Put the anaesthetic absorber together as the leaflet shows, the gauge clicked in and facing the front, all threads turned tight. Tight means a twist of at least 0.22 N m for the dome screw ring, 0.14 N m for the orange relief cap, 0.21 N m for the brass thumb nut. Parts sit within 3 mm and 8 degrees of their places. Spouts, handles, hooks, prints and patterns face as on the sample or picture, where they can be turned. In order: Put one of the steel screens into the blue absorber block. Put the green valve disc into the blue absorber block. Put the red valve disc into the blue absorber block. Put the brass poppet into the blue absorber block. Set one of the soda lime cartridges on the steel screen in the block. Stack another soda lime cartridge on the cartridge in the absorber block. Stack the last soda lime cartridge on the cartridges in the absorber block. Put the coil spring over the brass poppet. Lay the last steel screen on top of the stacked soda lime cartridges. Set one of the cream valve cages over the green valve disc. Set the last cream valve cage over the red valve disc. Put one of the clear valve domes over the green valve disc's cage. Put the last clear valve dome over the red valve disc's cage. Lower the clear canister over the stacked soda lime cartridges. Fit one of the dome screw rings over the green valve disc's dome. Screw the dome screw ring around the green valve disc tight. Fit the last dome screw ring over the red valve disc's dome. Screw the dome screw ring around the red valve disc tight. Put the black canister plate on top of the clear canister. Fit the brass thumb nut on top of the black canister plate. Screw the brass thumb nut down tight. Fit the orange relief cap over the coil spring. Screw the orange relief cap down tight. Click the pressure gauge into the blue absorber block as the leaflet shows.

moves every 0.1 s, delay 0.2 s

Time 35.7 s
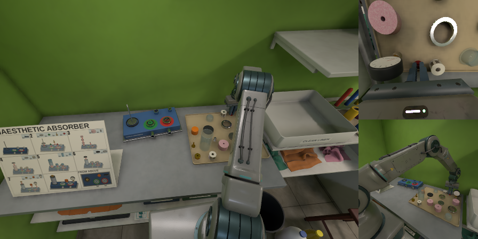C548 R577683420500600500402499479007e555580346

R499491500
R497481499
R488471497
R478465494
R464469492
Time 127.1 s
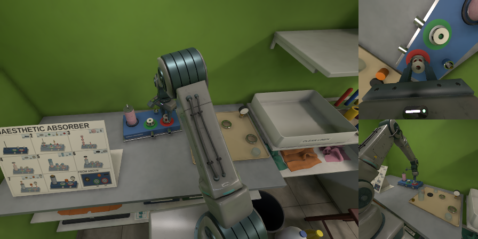C548 R482667395501600501418500558032e501556326

hold
hold
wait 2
R501498500
R501497500500500501500
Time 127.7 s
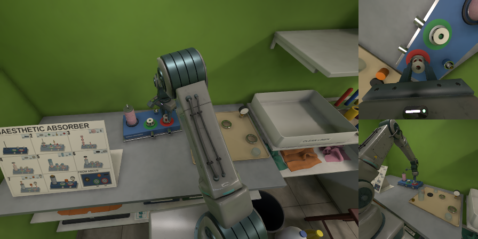C548 R482667395501600501418501558032e501556326

R501497500
hold
hold
hold
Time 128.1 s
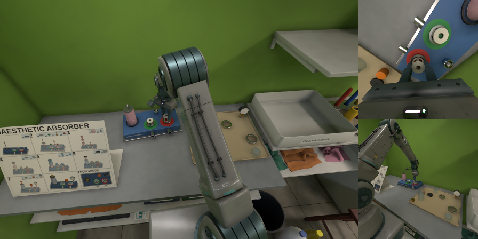C548 R482666395500600501419500558032e502556326

hold
R500502500
R500503500
R500503500
R500503500
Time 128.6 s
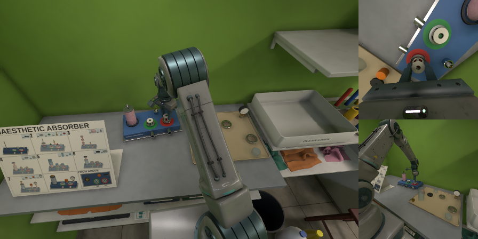C548 R482666395500600501418500558032e502556326

R500504499
R500506500
R500506500
R500505500
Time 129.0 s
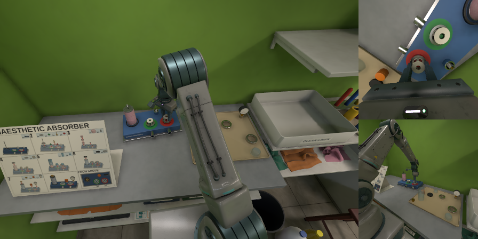C548 R482668395500600501418500558032e502556326

hold
R500501500
hold
hold
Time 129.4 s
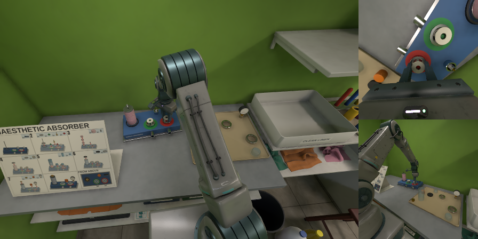C548 R482670395500600501418500558032e501557327

hold
R500500499500500500519
hold
R500500500
hold
R500496500
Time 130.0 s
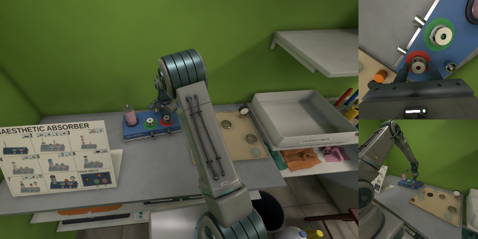C548 R482670395500600501418500558051e501557327

R501487500
R507482501500499500500
R519481504500497500500
R533488507500493500500
R544494511500489500500
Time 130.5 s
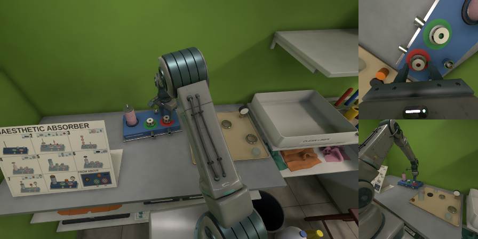C548 R483665395500600501418500557051e502555326

R550501512500486500500
R552505512500485500500
R553508511500485500500
R552509511500485500500
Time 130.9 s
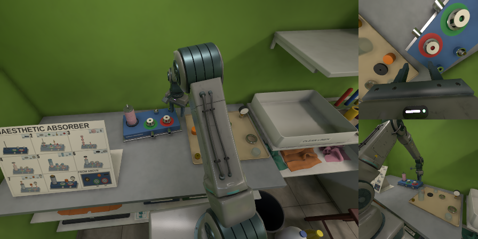C548 R499662399500600501411500546051e512553327

R551510512500485500500
R551511512500485500500
R550512511500485500500
R549512511500486500500
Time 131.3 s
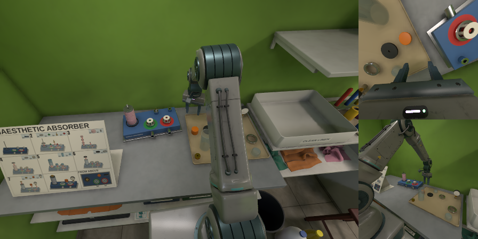C548 R520666404500600500403500525051e524556332

R540512509500490500500
R529512506500495499500
R515510504
R506505502
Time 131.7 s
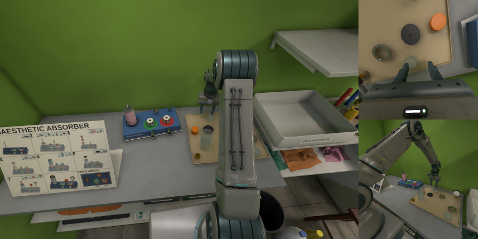C548 R539671409500600500400500507051e535561337

hold
hold
hold
R501508500
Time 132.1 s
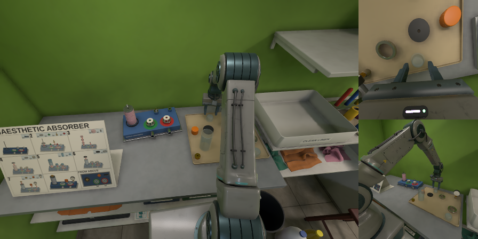C548 R543674410500600500400500506051e537563339

R502516501
R501522501
R500520501
R499513499
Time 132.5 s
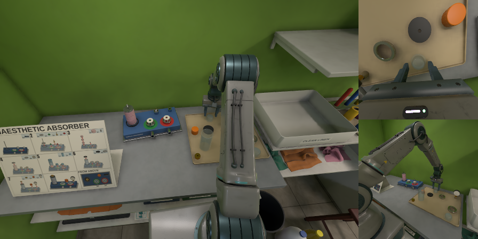C548 R544678410500600500400500506051e537565340

hold
R500500500
hold
R500500500500500500460
R500500500500500501460
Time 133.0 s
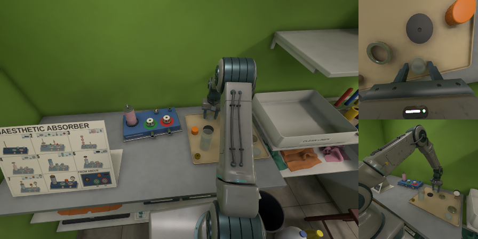C548 R543682410500600500400500506051e537567342

R500500500500500500460
R501500500500500500490
R499498500500499500490
R499491499500500500490
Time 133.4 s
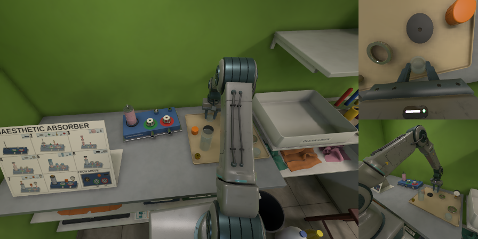C548 R543682410500600500400500506039e537568342

R496483499500500500500
R483475496500499500500
R469472493500497500500
R458475489500495500500
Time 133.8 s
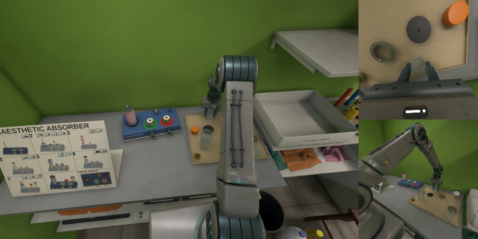C548 R542678410500600500400500505039e537566341

R452481488500494500500
R449485488500494500500
R448487488500494500500
R448488488500494500500
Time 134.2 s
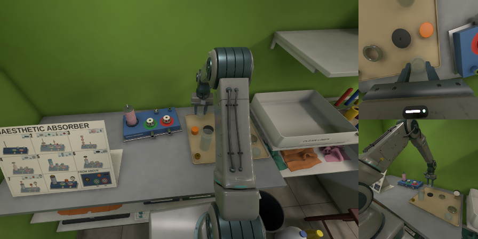C548 R525668405500600500400500498039e530558335

R448488488499494500500
R448488488499494500500
R448488487500494501500
R448489487500494501500
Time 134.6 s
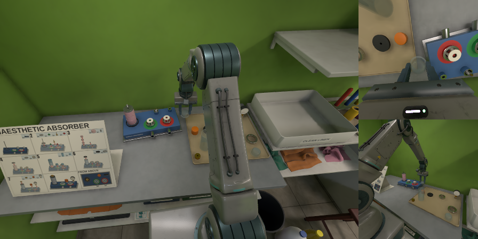C548 R504663400500600500401500490039e520554330

R448489488500495500500
R448490488500494500500
R448492488500494500500
R450497488500495500500
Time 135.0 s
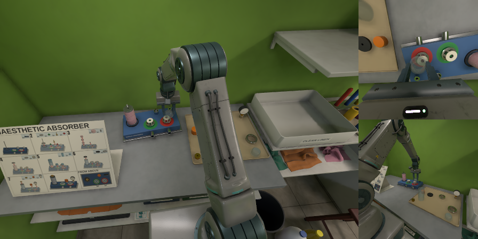C548 R482659395500600500402500482039e511552326

R454503489500496500500
R467510492
R482514496
R494510499500499501500
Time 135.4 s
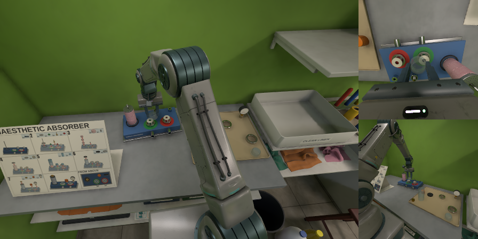C548 R463658390500600500403500475039e502554324

hold
R501500500500500500500
hold
hold
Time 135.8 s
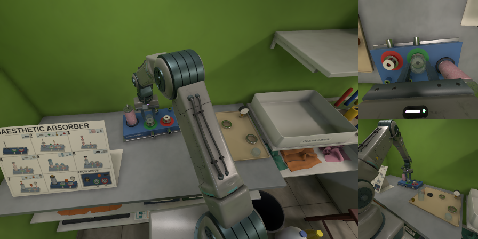C548 R460662389500600500403500474039e499556325

hold
R500502500
R500504501501500499500
R500504501
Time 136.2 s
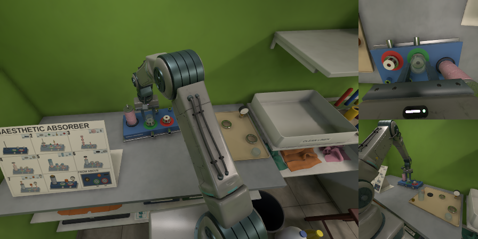C548 R460662389500600500403500475039e499556325

R500503500
R500503500
R500503500
R500503500
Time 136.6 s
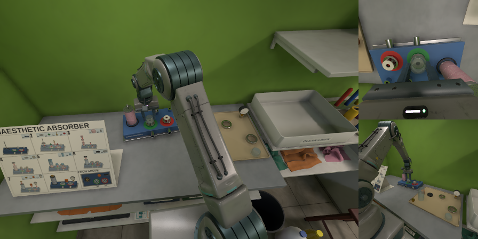C548 R460663389501600501403501475039e498557325

R500503500
R500504500
R500505500
R500506500
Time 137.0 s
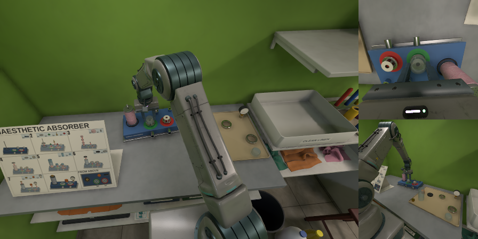C548 R460665389501600501403501475039e498557326

R500506500
R500506500
R500505499
R500503499
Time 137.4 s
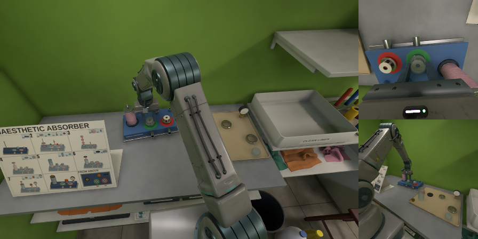C548 R460667389501600501403501475039e498559326

R500501500
hold
hold
R500501500500500500512
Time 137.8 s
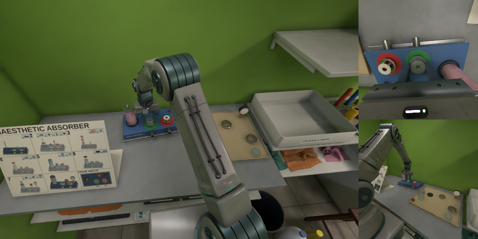C548 R460668389501600501403501475039e497559327

hold
hold
hold
R501495500
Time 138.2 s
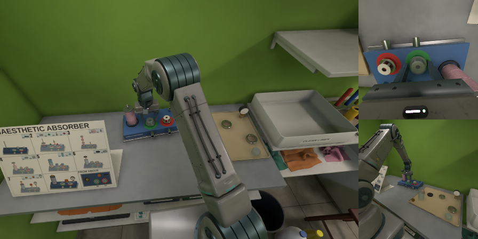C548 R460668389501600501403501474051e498559327

R502486500
R511478497
R526477492
R541480488
R551485486
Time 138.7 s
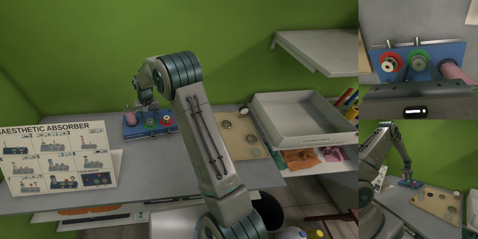C548 R461664389501600501403501474051e499556325

R555489485
R557491484500501500500
R557492483
R557493483
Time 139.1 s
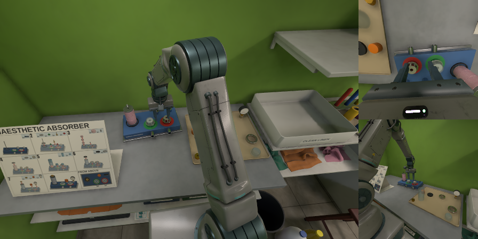C548 R480657384500600501403501475051e510546319

R556495484499501500500
R556496484
R556496484
R557496484
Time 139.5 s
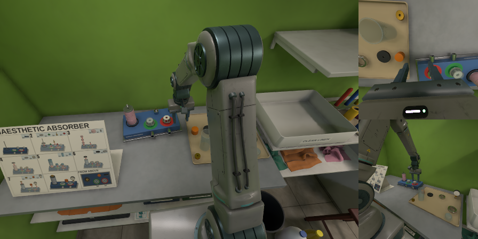C548 R504654377500600501403500476051e522539312

R557497484
R557498485500501499500
R557499484
R557501484500501500500
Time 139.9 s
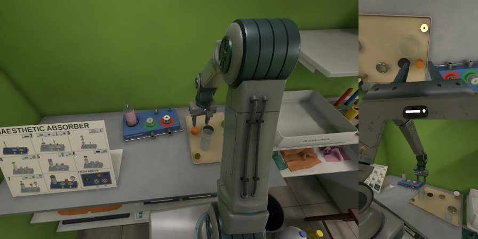C548 R527653371500600500403500476051e531535306

R557502484
R557504484
R556506484
R555510484500501500500
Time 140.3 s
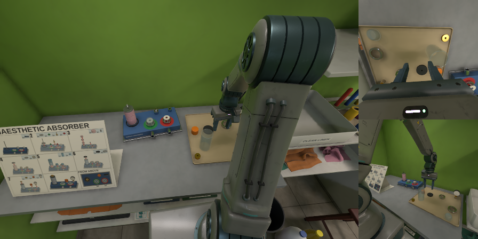C548 R550653365500600500403500477051e539533302

R555515485
R553520485
R550526486
R545531487500501499500
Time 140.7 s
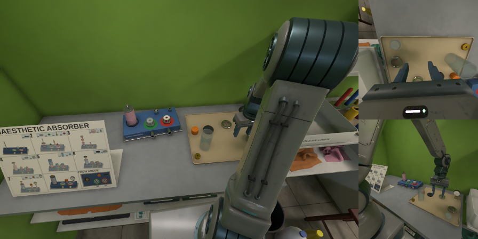C548 R573657359499600501402500478051e548535303

R535532490
R521528494
R510519498
R503509499
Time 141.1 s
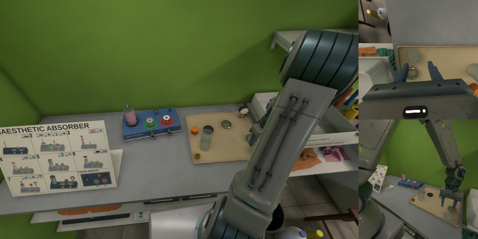C548 R591669354500600500402500479051e560541309

hold
hold
hold
R500508500
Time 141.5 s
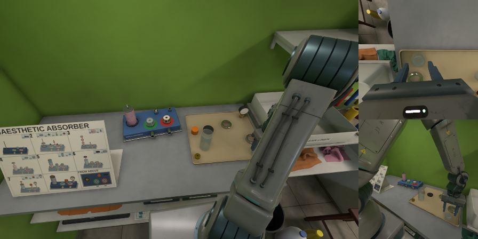C548 R594674353500600500402500479051e563543311

R499517500
R499522500
R500520500
R500512499
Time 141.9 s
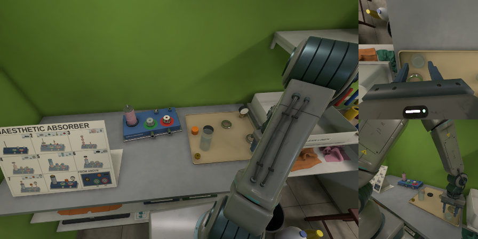C548 R594677353500600500402500479051e564545313

hold
hold
R500500500
R500500500500500500460
